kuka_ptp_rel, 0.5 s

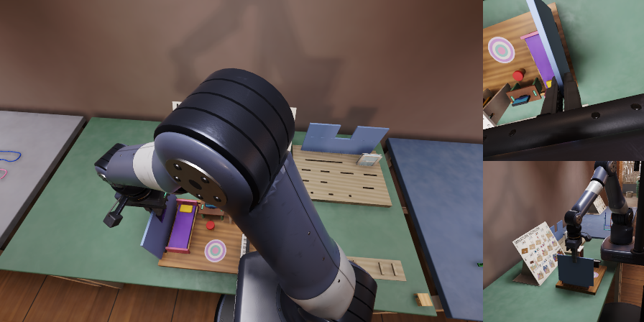R joints -67 38 88 0 55 67, 236 421 190, 0 0 -100, 0 100 0, 6. Torso joints 573. Base. Head 5 55. Camera 12 162 787, 57 5 -82, 10 -100 0

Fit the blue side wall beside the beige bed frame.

PTP_REL {A1 0.13, A2 0.56, A3 0.43, A4 0.00, A5 -0.99, A6 -0.13}
GRIP(0.0)
